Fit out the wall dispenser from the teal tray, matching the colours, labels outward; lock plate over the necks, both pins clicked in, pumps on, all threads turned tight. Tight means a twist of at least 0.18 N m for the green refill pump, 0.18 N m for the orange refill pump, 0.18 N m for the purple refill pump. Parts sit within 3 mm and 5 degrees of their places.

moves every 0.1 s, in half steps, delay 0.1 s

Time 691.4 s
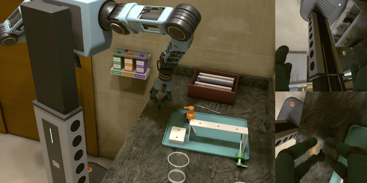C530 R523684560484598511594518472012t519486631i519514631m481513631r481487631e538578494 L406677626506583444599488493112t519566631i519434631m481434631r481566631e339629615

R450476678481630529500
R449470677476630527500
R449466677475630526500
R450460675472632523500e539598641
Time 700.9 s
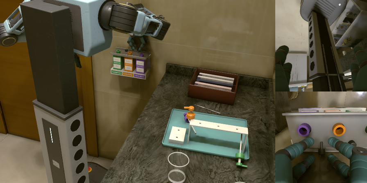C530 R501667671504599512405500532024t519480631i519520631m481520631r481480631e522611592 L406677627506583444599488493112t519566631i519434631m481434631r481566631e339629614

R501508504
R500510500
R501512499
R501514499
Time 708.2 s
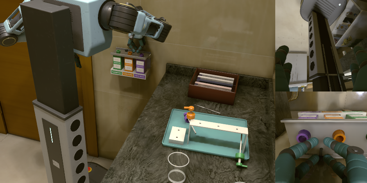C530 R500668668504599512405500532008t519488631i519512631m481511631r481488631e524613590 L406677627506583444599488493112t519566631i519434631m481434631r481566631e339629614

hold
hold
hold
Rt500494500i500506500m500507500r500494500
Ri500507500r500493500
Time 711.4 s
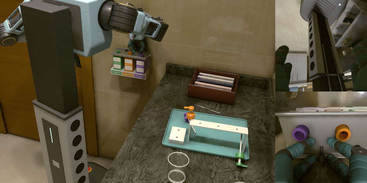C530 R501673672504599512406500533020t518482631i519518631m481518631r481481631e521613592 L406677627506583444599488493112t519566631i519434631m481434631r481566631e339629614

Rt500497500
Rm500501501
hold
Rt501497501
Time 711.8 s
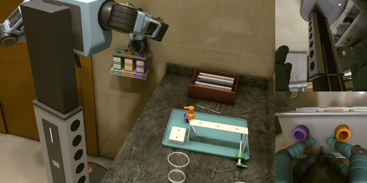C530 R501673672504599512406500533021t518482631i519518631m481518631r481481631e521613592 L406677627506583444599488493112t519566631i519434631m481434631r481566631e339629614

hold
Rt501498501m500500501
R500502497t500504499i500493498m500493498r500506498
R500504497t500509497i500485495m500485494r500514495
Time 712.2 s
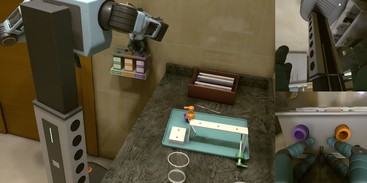C530 R501673672504599512406500533019t519482631i519517631m481517631r481482631e521613592 L406677627506583444599488493112t519566631i519434631m481434631r481566631e339629614

Rt500513495i500480492m500479491r500520492
Rt500498501i500504502m500504501r500497502
hold
Ri500512504m500506502r500496502
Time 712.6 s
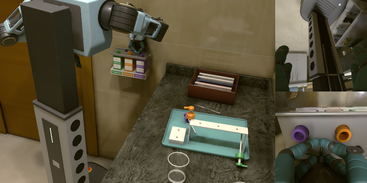C530 R501673672504599512406500533008t519487630i519511630m481515631r481484631e521613592 L406677627506583444599488493112t519566631i519434631m481434631r481566631e339629614

Rt500496501
Rt500497501i500505501m500501500r500499500
Rt500501501i500500501m500495500r500504500
Rt500502500i500496499m500494498r500506498
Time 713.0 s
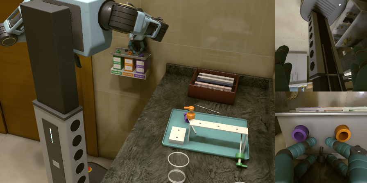C530 R501673672504599512406500533015t519485631i519515631m481516631r481484631e521613592 L406677627506583444599488493112t519566631i519434631m481434631r481566631e339629614

Rt500505499i500492498m500490497r500510497
Rt500505498i500491497m500492497r500509497
Rm500492497
Rt500502499
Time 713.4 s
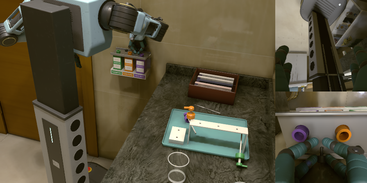C530 R501673672504599512406500533002t519489629i519507628m481514631r481486631e521613592 L406677627506583444599488493112t519566631i519434631m481434631r481566631e339629614

Ri500499500
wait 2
Ri500501500m500494498r500506498
R500498497t500499500i500502500m500495498r500505498
R499498496t500499501i500502501m500495499
Ri500502501m500496499r500504499
R499498493t500499501i500502501
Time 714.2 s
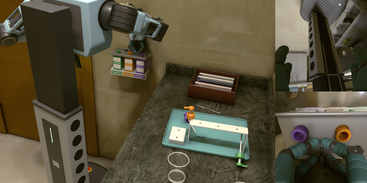C530 R501673672504599512406500533003t519489629i519508629m481514631r481486631e521613592 L406677627506583444599488493112t519566631i519434631m481434631r481566631e339629614

R499496493
R499496493t500498501i500505502m500499500r500501500
R497496491
Rm500498500
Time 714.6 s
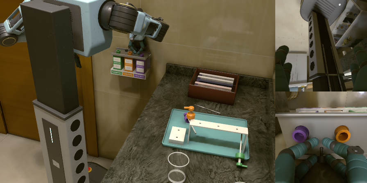C530 R501673671504599512406500533007t519488631i519511630m481515631r481485631e522613591 L406677627506583444599488493112t519566631i519434631m481434631r481566631e339629614

Rr500502500
hold
Rm500497500r500503500
hold
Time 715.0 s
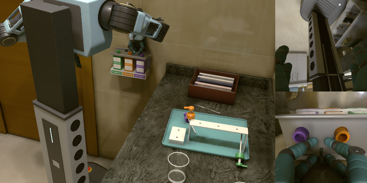C530 R501673671504599512406500533010t519487631i519513631m481515631r481485632e522613591 L406677627506583444599488493112t519566631i519434631m481434631r481566631e339629614

hold
Rm500497499r500503499
Rm500496499r500504499
Rm500496498
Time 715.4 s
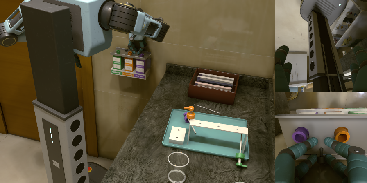C530 R501673671504599512406500533010t519487631i519513631m481514632r481485632e522613591 L406677627506583444599488493112t519566631i519434631m481434631r481566631e339629614

Rr500504498
hold
hold
Rm500496498r500504498
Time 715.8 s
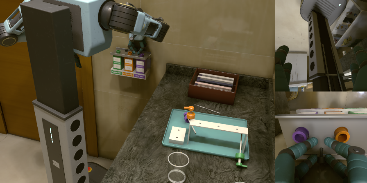C530 R501673671504599512406500533010t519487631i519513631m481514631r481486631e522613591 L406677627506583444599488493112t519566631i519434631m481434631r481566631e339629614

Rr500505498
Rm500495498
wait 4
Rr500505498
Rm500494498
Rr500506498
Rm500494499
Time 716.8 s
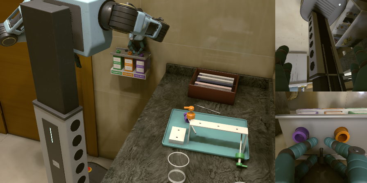C530 R501673671504599512406500533010t519487631i519513631m481514631r481486631e522613591 L406677627506583444599488493112t519566631i519434631m481434631r481566631e339629614

Rr500506499
hold
Rm500493498
Rr500506498
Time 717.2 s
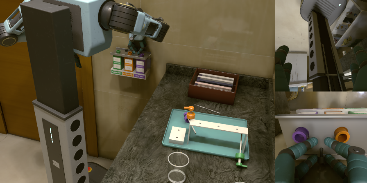C530 R501673671504599512406500533010t519487631i519513631m481514632r481486632e522613591 L406677627506583444599488493112t519566631i519434631m481434631r481566631e339629614

hold
hold
hold
Rm500493497r500507497
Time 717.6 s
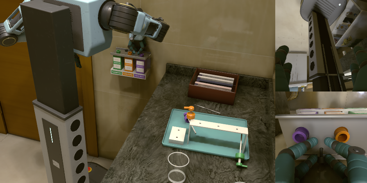C530 R501673671504599512406500533010t519487631i519513631m481514632r481486632e522613591 L406677627506583444599488493112t519566631i519434631m481434631r481566631e339629614

hold
hold
hold
hold
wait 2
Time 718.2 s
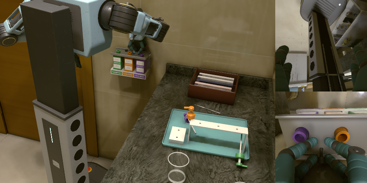C530 R501673671504599512406500533010t519487631i519513631m481514631r481486631e522613591 L406677627506583444599488493112t519566631i519434631m481434631r481566631e339629614

hold
Rm500492497r500508497
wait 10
Rm500492496
hold
Rt500501500i500497499m500494498r500506498
Rt500504499i500493498m500492498r500508497
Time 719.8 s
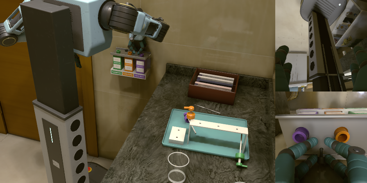C530 R501673671504599512406500533010t519487631i519513631m481514631r481486631e522613591 L406677627506583444599488493112t519566631i519434631m481434631r481566631e339629614

hold
hold
Rt500501499i500498499m500492497
Rt500498501i500504502m500497500r500503500
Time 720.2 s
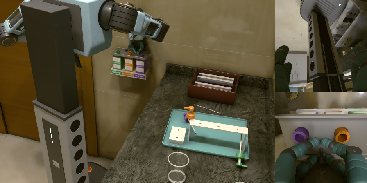C530 R501673671504599512406500533000t519491630i519507629m481514631r481486631e522613591 L406677627506583444599488493112t519566631i519434631m481434631r481566631e339629614

hold
R501500499499500501500
Rm500495499r500505499
R501502501m500495498
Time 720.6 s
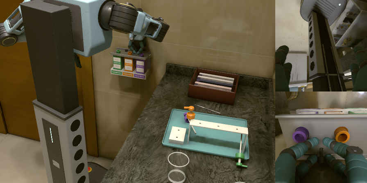C530 R501673671504599511406500533006t519489631i519511631m481514632r481486632e522613591 L406677627506583444599488493112t519566631i519434631m481434631r481566631e339629614

R500502500499498501500m500494498r500506498
R500502500
R501502499499500501500i500501500m500494498r500507498
R501504499m500493497r500507497
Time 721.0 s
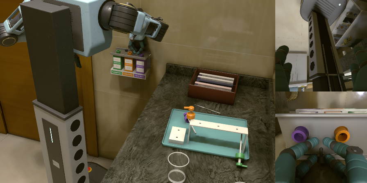C530 R501673671503599511405500532006t519489631i519511631m481514632r481486632e521613592 L406677627506583444599488493112t519566631i519434631m481434631r481566631e339629614

Rr500508497
R501504499500500500500m500492497
Ri500502500r500508497
Rr500509497
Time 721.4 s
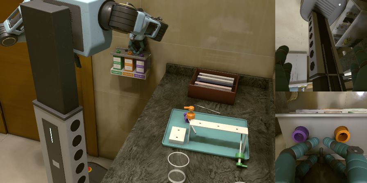C530 R501673671503599510406500533006t519489631i519511631m481514632r481486632e521613592 L406677627506583444599488493112t519566631i519434631m481434631r481566631e339629614

Rm500491497
Ri500501501r500510497
Rt499499501m500490496r500510496
R500502497500500500500
R500500497497500500500r500511496
R499498496m500489496
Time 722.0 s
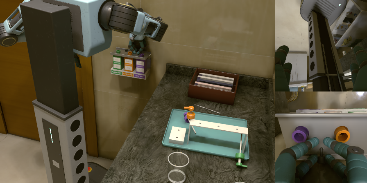C530 R501673671503600509405500533006t518489631i519512631m481514632r481486632e520613593 L406677627506583444599488493112t519566631i519434631m481434631r481566631e339629614

R499498496496500501500t500498501r500511495
R499498493r500512495
Rm500488495
R499498493r500512495
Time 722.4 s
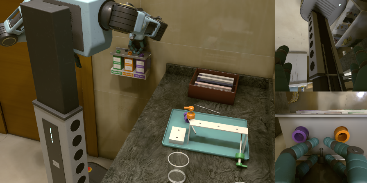C530 R501673671503600507406500533008t518488632i519512631m481514632r481487632e520613593 L406677627506583444599488493112t519566631i519434631m481434631r481566631e339629614

R497498491t500500499i500499500m500487495
Rt500501499r500513495
R499498493r500513494
Rm500486495
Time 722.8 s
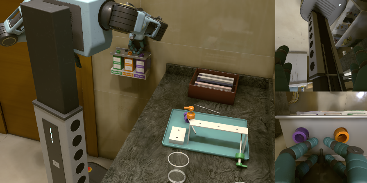C530 R500673670503600507405500533008t518488631i519511631m481514632r481487632e520613593 L406677627506583444599488493112t519566631i519434631m481434631r481566631e339629614

Rm500486494r500514494
R500498497
Rm500485494
Rr500514494
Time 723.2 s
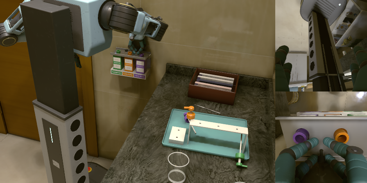C530 R500673670503600507406500533007t518488631i519511631m481514632r481487631e521613593 L406677627506583444599488493112t519566631i519434631m481434631r481566631e339629614

Rm500484494r500515494
Rm500484493
hold
Rm500483493
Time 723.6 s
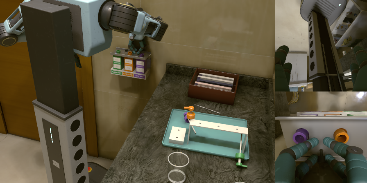C530 R500673670503600507405500533007t518488631i519511631m481513632r481487631e520613593 L406677627506583444599488493112t519566631i519434631m481434631r481566631e339629614

Rr500516494
hold
Rm500483492r500517493
hold
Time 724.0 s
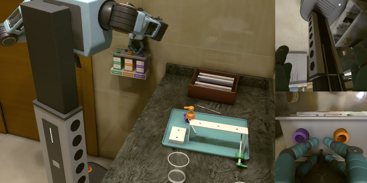C530 R500673670503600507405500533007t518488631i519511631m481513632r481487632e520613593 L406677627506583444599488493112t519566631i519434631m481434631r481566631e339629614

Rm500482492
R499498496r500518493
R499498493r500518492
R499496493m500482492
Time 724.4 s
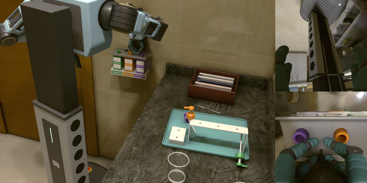C530 R500673670503600507405500533007t518488631i519511631m481513631r481487632e521613592 L406677627506583444599488493112t519566631i519434631m481434631r481566631e339629614

R497496491m500481492r500519492
R499496490
R498496489m500481491r500519491
R498496489r500520491
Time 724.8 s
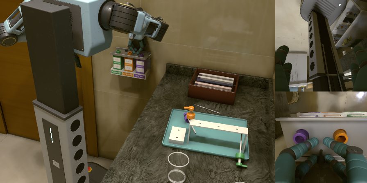C530 R500672669503600508406500533007t518488631i519511631m481513632r481487632e521613592 L406677627506583444599488493112t519566631i519434631m481434631r481566631e339629614

R498498489m500480491
R498498489
Rr500521491
Rm500480490r500521490
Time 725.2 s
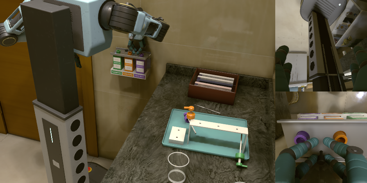C530 R500672668503600508406500533007t518488631i519511631m481513632r481487632e522613591 L406677627506583444599488493112t519566631i519434631m481434631r481566631e339629614

hold
Rm500479490
R500498497r500522490
R501498499
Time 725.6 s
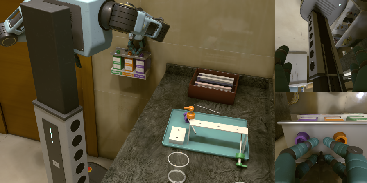C530 R499672668503600508405500533007t518488631i519511631m481513632r481487632e522613591 L406677627506583444599488493112t519566631i519434631m481434631r481566631e339629614

Rr500522489
Rm500478489
Rr500523489
R500498497
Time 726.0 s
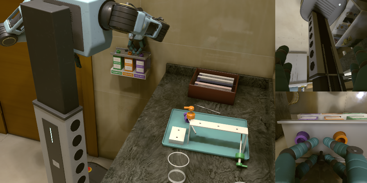C530 R500672668503600507406500533007t518488631i519511631m481513632r481487632e522613591 L406677627506583444599488493112t519566631i519434631m481434631r481566631e339629614

hold
Rr500523488
Rm500477489r500524488
Rm500477488
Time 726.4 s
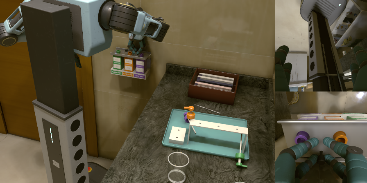C530 R500672669503600507406500533007t518488631i519511631m481513632r481487632e522613591 L406677627506583444599488493112t519566631i519434631m481434631r481566631e339629614

Rt500502500i500498499m500484492r500517492
Rt500504498i500492497m500488495r500513495
Rt500510495i500483492m500481491r500519491
Rt500515492i500476486m500472485r500528485
Ri500480488r500527485
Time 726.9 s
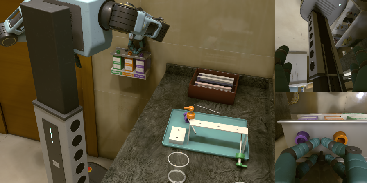C530 R500672669503600507405500533000t518493629i519504629m481513632r481487632e522613591 L406677627506583444599488493112t519566631i519434631m481434631r481566631e339629614

Rt500506498i500490495m500481492r500518492
Rt500498501i500501500m500492497r500508497
R500500497t500497501i500503501m500493498r500506498
R500502497
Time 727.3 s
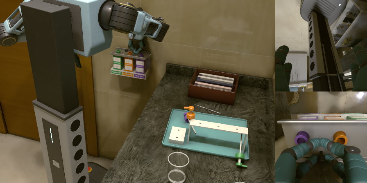C530 R500672669503600507405500533000t518492629i519505629m481514632r481486632e522613591 L406677627506583444599488493112t519566631i519434631m481434631r481566631e339629614

R500504497t500500499i500499499m500490496r500510496
R500504497t500509496i500486493m500478490r500522490
R499504496t500517491i500475484m500467480r500533480
R499506496t500520488i500472479m500462474r500538474
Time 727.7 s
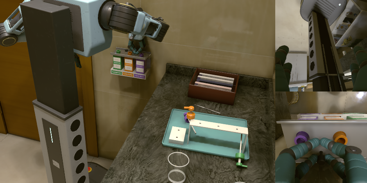C530 R500672669503600508405500533000t518492629i519504628m481513632r481487632e522613591 L406677627506583444599488493112t519566631i519434631m481434631r481566631e339629614

Rt500513493i500481487m500469482r500531482
R500508494t500506497i500490494m500478490r500522490
Rt500499500i500499499m500488495r500513495
R502510496t500495502i500505502m500494498r500506498
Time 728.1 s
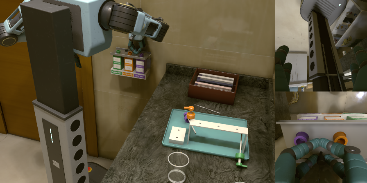C530 R499673668503600508406500533000t518492628i519504628m481513631r481487631e522613591 L406677627506583444599488493112t519566631i519434631m481434631r481566631e339629614

R500510497
Rt501500500i500500499m500489496r500511496
Rt500513493i500481488m500475486r500525486
R500502497t500524485i500467474m500463472r500537472
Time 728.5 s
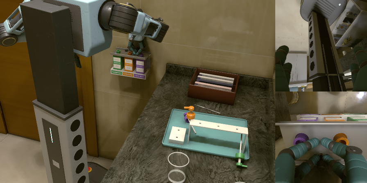C530 R499674668503600507406500533000t519492628i519504627m481508630r481491630e521614591 L406677627506583444599488493112t519566631i519434631m481434631r481566631e339629614

Rt500524484i500468472m500461468r500539468
Rt500517490i500476482m500468477r500532477
Rt500511495i500484489m500475485r500525485
Rt500504498i500493495m500483491r500517491
Rt500498501i500502500m500492497r500508497
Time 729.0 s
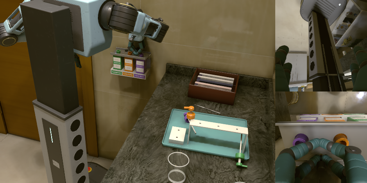C530 R499674668503600507405500533000t518492628i519503626m481508630r481492630e521614591 L406677627506583444599488493112t519566631i519434631m481434631r481566631e339629614

Rt500493503i500508503m500499500r500502500
Rt500494502m500498499r500502499
Rt500502499i500495498m500487494r500513494
Rt500517490i500474482m500469479r500531479
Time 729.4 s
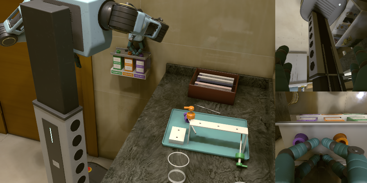C530 R499674668503600507406500533003t518489629i519508628m481509630r481491630e521614591 L406677627506583444599488493112t519566631i519434631m481434631r481566631e339629614

Rt500528480i500461464m500457461r500543461
Rt500524482i500467468
Rt500518488i500474478m500464471r500536471
Rt500512493i500481486m500476482r500524482
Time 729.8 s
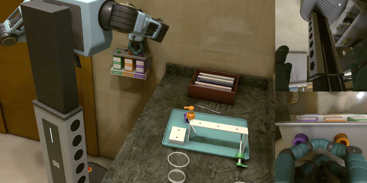C530 R499674668503600507405500533000t518493626i519502625m481503628r481497628e521614591 L406677627506583444599488493112t519566631i519434631m481434631r481566631e339629614

Rt500487505i500517506m500508503r500492503
Rt500489505i500514506m500508503r500492503
Rt500490505m500508503r500492503
Rt500494503m500504502r500496502
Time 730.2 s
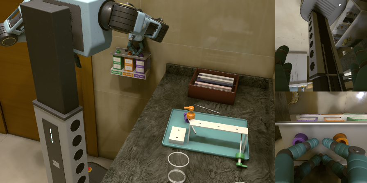C530 R499673668503600507405500533009t518487630i519511629m481511631r481489631e521614591 L406677627507583444599487493112t519566631i519434631m481434631r481566631e339629614

Rt500497502i500504502
Rt500499501i500503502r500500501
Rt500498500i500502500m500496498r500504498
Rt500512494i500480489m500475486r500525486
